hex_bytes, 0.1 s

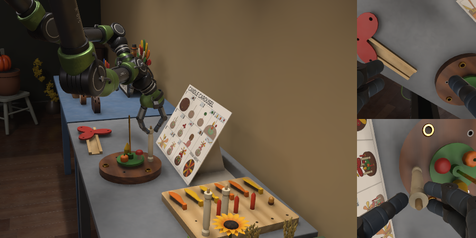R -84 523 1433, -1 100 -1, -94 -1 -33, 19, tips 0 -18 144, 12 17 146, -12 19 146. L -221 435 1674, -6 99 -12, 79 -3 -61, 75, tips 0 47 145, 12 -46 147, -12 -45 147. Base. Camera 685, 1 32 95, 100 -3 0

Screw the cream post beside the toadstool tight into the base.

7FE8068067F780D5FFD798008268008007DC7F38007E67F4800800800800800800665800800800800800800800800800800800800
